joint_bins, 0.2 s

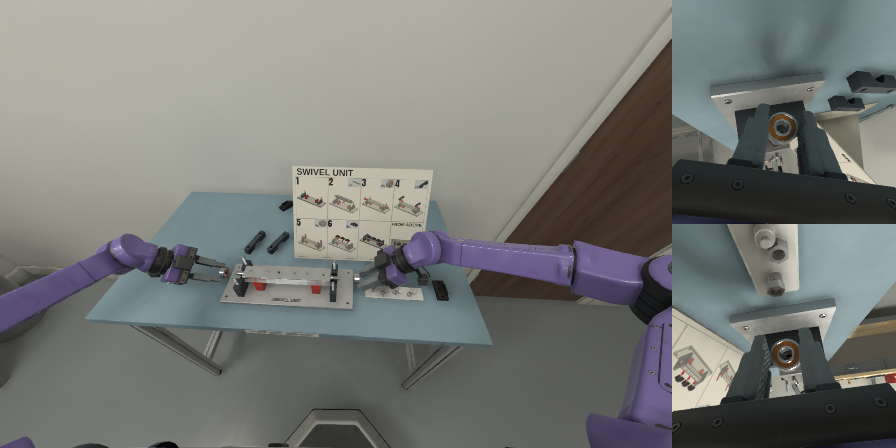R joints 104 51 56 111 119 39 112, 467 -72 922, 3 68 -73, -100 3 -1, 31. L joints 116 83 44 97 123 63 50, 488 349 921, 22 -68 -69, 94 -5 34, 31. Torso joints 763. Base. Camera 132 1 1481, 70 1 -71, 1 -100 0

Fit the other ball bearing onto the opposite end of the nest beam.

128 126 127 128 127 126 132 0 128 127 128 128 128 128 128 0 128 128 128 128
